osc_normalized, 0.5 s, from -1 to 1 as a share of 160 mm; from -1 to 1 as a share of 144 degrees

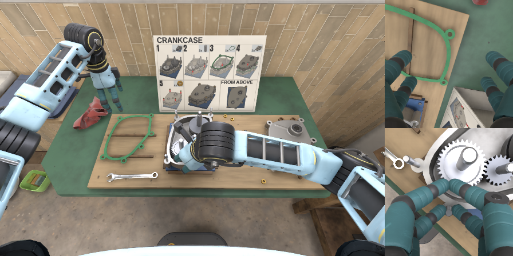R 360 16 110, 29 28 -91, 70 -71 1, 0, tips 19 -6 131, 19 7 130, -19 11 131, -19 -11 131. L 580 281 140, 0 0 -100, 97 23 1, 85, tips 18 51 131, 19 -51 131, -19 -50 131, -19 51 131. Base. Head 0 55. Camera 126 1 606, 57 0 -82, 0 -100 0

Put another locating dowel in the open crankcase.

[-0.003, -0.003, -0.017, 0.000, 0.000, 0.000, 1.00, 0.000, 0.000, 0.000, 0.000, 0.000, 0.000, 0.000, 0.000, 0.000, 0.000, 0.000, 0.000, 0.000, 0.000, 0.000, 0.000, 0.000, 0.000, -0.52, 0.000, 0.000, 0.000, 0.000, 0.000, 0.000, 0.000, 0.000, 0.000, 0.000, 0.000, 0.000, 0.000, 0.000, 0.000, 0.000, 0.000]
